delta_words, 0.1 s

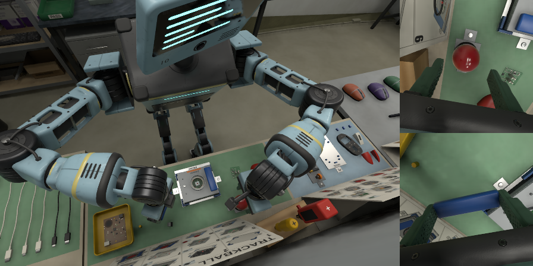R -103 647 124, 1 100 0, 27 0 96, 91. L 164 637 140, -2 100 1, -28 -1 96, 67. Base. Camera 727, 2 85 52, 100 -3 0

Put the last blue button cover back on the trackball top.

R right 18 up 2 away 20 ccw 9 close 12 L right 0 B500500500
